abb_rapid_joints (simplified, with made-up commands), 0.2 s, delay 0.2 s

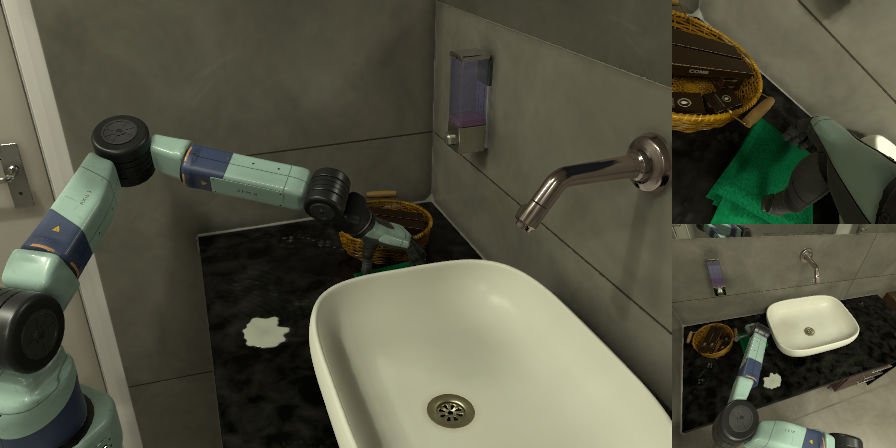R joints 79 -68 103 88 95 45 -43, 384 563 51, 5 5 -100, 68 73 7, 81, tips 15 -1 124, 21 95 125, 4 95 126, -13 95 121, -28 96 106. Camera 829 -441 729, -44 77 -46, 88 47 -5
MoveAbsJ [79.0,-68.0,102.8,88.1,94.6,45.0,-43.0], v10, fine, tool0;
g_MoveTo 81.3;
Set_thumb [14.9,-1.3,124.1];
Set_index [21.2,95.2,125.0];
Set_middle [4.4,94.8,125.6];
Set_ring [-12.6,95.1,121.4];
Set_little [-27.6,96.3,106.5];

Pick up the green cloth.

MoveAbsJ [79.4,-69.4,104.6,88.6,97.0,43.5,-44.9], v100, fine, tool0;
g_MoveTo 68.5;
Set_thumb [14.9,5.8,124.1];
Set_index [21.2,88.2,125.0];
Set_middle [4.4,89.1,125.4];
Set_ring [-12.6,90.1,121.4];
Set_little [-27.6,92.3,108.5];
